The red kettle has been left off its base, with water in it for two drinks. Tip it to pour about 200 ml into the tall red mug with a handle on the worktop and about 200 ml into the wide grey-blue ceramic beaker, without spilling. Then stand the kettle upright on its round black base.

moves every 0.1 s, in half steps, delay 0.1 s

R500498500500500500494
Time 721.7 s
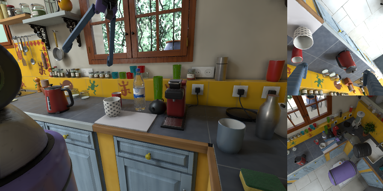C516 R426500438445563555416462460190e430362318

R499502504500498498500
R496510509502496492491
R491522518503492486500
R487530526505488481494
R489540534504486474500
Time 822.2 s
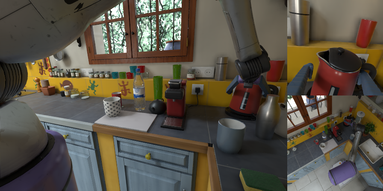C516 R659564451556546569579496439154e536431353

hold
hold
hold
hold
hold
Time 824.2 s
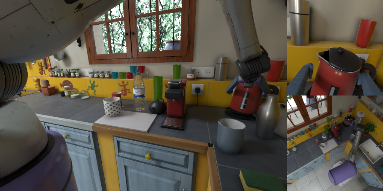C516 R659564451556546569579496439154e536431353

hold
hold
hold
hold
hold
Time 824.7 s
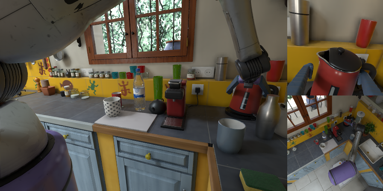C516 R659564451556546569579496439154e536431353

hold
hold
hold
hold
hold
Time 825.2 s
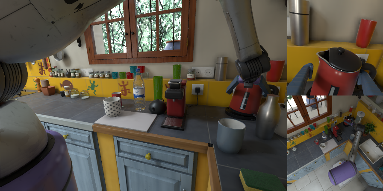C516 R659564451556546569579496439154e536431353

hold
hold
hold
hold
hold
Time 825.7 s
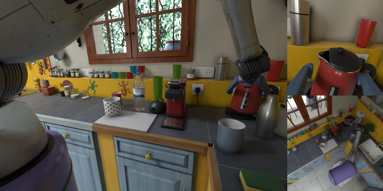C516 R659564451556546569579496439154e536431353

hold
hold
hold
hold
hold
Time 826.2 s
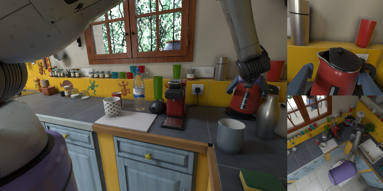C516 R659564451556546569579496439154e536431353

hold
hold
hold
hold
hold
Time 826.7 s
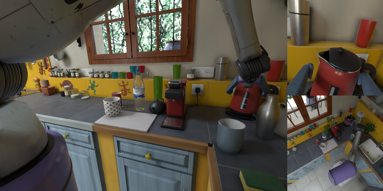C516 R659564451556546569579496439154e536431353

hold
hold
hold
hold
hold
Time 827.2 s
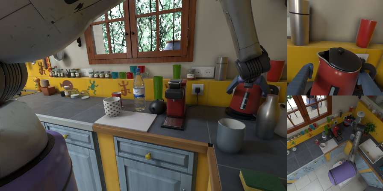C516 R659564451556546569579496439154e536431353

hold
hold
hold
hold
hold
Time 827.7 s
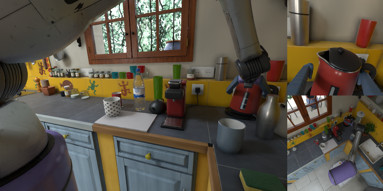C516 R659564451556546569579496439154e536431353

hold
hold
hold
hold
hold
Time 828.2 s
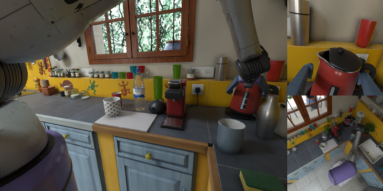C516 R659564451556546569579496439154e536431353

hold
hold
hold
hold
hold
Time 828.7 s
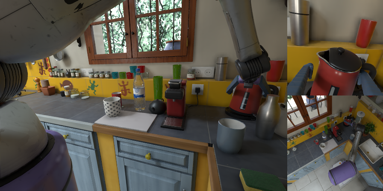C516 R659564451556546569579496439154e536431353

hold
hold
hold
hold
hold
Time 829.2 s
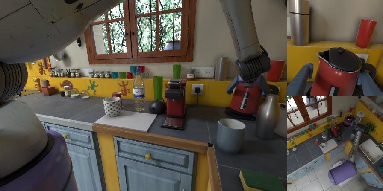C516 R659564451556546569579496439154e536431353

hold
hold
hold
hold
hold
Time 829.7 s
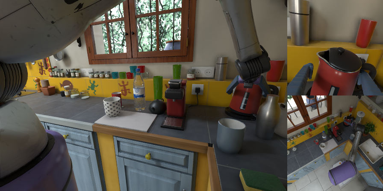C516 R659564451556546569579496439154e536431353

hold
hold
hold
hold
hold
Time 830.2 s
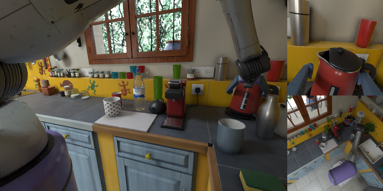C516 R659564451556546569579496439154e536431353

hold
hold
hold
hold
hold
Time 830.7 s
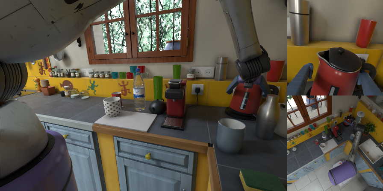C516 R659564451556546569579496439154e536431353

hold
hold
hold
hold
hold
